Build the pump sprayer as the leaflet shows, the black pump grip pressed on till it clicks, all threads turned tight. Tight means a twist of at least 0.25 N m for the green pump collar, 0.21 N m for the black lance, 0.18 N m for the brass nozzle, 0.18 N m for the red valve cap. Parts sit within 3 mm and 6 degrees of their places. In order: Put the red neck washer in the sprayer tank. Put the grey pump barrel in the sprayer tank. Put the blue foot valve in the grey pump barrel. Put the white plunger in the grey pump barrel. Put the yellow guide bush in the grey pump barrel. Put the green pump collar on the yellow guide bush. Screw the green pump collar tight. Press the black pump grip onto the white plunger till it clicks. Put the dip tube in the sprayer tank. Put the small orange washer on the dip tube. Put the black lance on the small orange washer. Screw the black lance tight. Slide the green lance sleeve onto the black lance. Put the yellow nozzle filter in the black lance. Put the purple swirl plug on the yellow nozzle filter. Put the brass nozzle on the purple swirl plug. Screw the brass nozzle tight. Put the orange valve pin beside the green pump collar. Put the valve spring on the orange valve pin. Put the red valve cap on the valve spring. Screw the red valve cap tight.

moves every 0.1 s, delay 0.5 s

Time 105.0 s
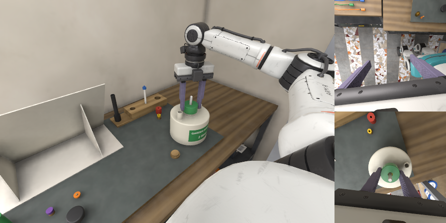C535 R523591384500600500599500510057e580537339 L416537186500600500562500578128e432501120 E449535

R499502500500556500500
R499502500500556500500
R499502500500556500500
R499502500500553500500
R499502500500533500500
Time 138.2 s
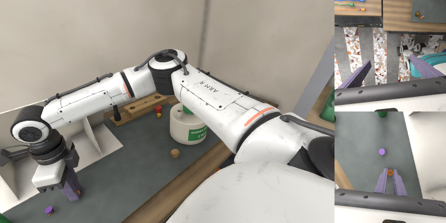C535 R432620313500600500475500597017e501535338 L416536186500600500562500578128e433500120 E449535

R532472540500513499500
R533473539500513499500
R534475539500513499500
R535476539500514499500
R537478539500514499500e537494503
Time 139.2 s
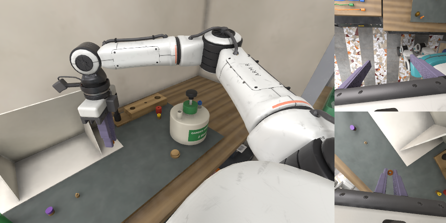C535 R457595344499600500510500600017e532526347 L416536186500600500562500578128e433501120 E449535

R543479532501514499500
R544479531500514499500e525499494
R545480530500513499500
R546480529500514499500
R547483528501514499500
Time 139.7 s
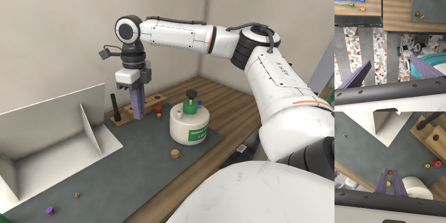C535 R479583364499600499536501593017e551525347 L416536186500600500562500578128e433501120 E449535

R549487526501514499500
R550494526500515500500
R550503524500514500500
R542518519500511499500
R530531514501508499500
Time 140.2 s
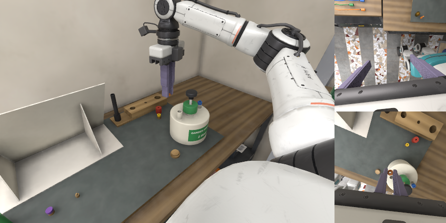C535 R503572381499600499559501581017e565526344 L416536186500600500562500578128e433500120 E449535

R516533508501505499500
R505527503
R501515500
hold
hold
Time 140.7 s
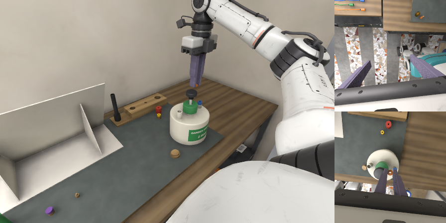C535 R529571394499600499577501563017e575531341 L415536186500600500562500578128e433501120 E449535

hold
hold
R501503497
R502505494
R502506495
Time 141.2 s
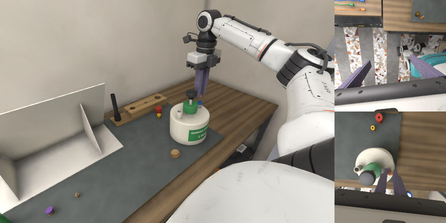C535 R533583396500600500580500560017e579535339 L416536186500600500562500578128e433500120 E449535

R501505498
R500506500
R500506500
R500505500
R500505500
R500506500
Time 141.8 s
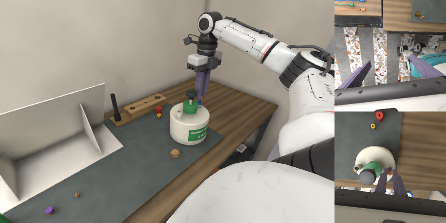C535 R534585394500600500580500560017e581536338 L416536186500600500562500578128e433500120 E449535

R500506500
hold
hold
hold
R500500500500500500510
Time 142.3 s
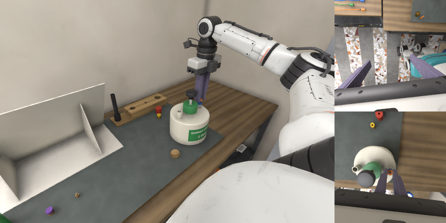C535 R534587394500600500580500560017e581537338 L416536186500600500562500578128e433500120 E449535

R500500500500500500509
hold
hold
R500494500
R500483500
R499470500
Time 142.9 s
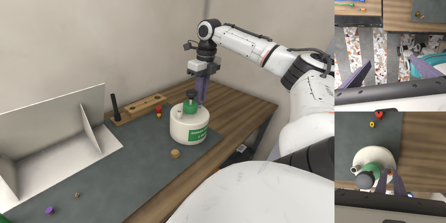C535 R534589394500600500580500560019e581537338 L416536186500600500562500578128e433500120 E449535

R499458500e490485504
R486459501501499501500
R466470504503497502500
R450486506504496503508
R442498507505495504500
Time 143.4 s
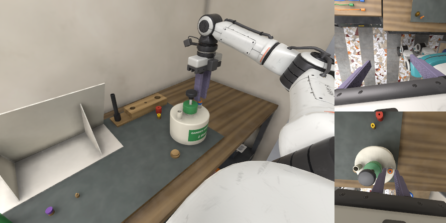C535 R534584394500600500580500560026e581537338 L416536186500600500562500578128e433500120 E449535

R441506507505495504500
R441508507505495504500e469491508
R441509508505496505500e468492507
R441509507505495505500e468493505
R441509507505495505500
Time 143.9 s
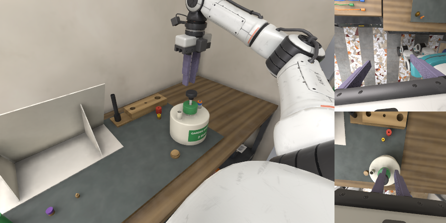C535 R518569396496600505577500563026e571529342 L416537186500600500562500578128e433501120 E449535

R441509507505495505500
R441509507505495505500
R441508507504495506500
R442508507504495506500
R444508507505496505500
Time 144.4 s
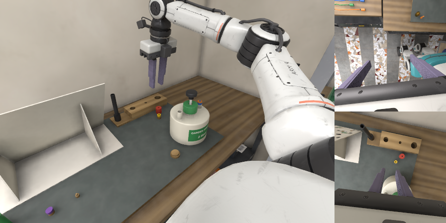C535 R486573399488599512571500570034e554524346 L416536186500600500562500578128e433501120 E449535

R452507506504496504500
R463505505503497504500e467502492
R478503504
R491501502502500501500
R498500501
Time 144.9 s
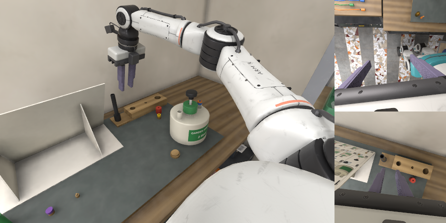C535 R454578403478596518564501576034e530525347 L416536186500600500562500578128e433501120 E449535

hold
hold
R500500500
R500501500
R500507500
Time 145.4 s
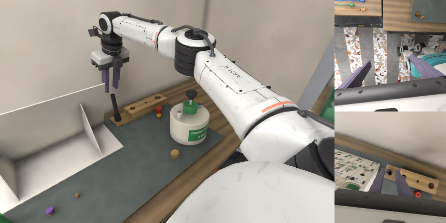C535 R440580404474594521562500579034e515526343 L416537186500600500562500578128e433501120 E449535

R500514500500499501500
R500517500
R501517501500500500500
R500516500
R500515500
R500512500
R500508500
